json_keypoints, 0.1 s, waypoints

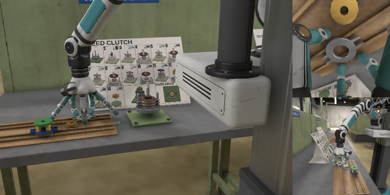R 533 440 21, 0 0 -100, 100 2 0, 69, tips 0 -42 147, 113 -37 129, 25 35 147, -25 35 147, -112 -37 129. Base. Camera -495 430 406, 93 -20 -30, -22 -98 -1
{"arm": {"points": [533.5, 440.8, 141.3, 488.6, 439.4, 21.4, 577.7, 441.4, 21.2], "thumb": [0.0, -42.1, 146.9], "index": [113.2, -37.0, 128.8], "middle": [25.3, 34.5, 146.9], "ring": [-25.0, 34.6, 146.8], "little": [-112.4, -36.7, 129.2]}, "base": [0.0, 0.0, 0.000]}

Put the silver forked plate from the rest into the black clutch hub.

{"arm": {"points": [533.1, 440.5, 139.3, 494.9, 438.8, 19.4, 571.0, 441.5, 19.2], "thumb": [0.0, -34.1, 146.9], "index": [113.0, -36.5, 129.0], "middle": [20.5, 28.7, 146.8], "ring": [-21.0, 28.6, 146.8], "little": [-112.5, -36.2, 129.7]}, "base": [-0.2, 0.3, 0.000]}
